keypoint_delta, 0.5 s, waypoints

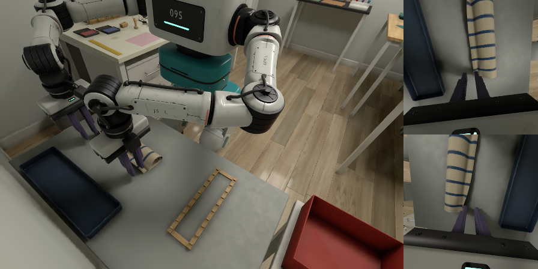R -340 488 467, 4 100 7, -59 8 -81, 22. L -159 488 336, 4 100 6, 59 -7 81, 22. Base. Camera 523, 5 71 70, 100 -6 0

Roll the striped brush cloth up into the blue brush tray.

R537471538524497533473502462 L526473547523497531475502466 B499500500
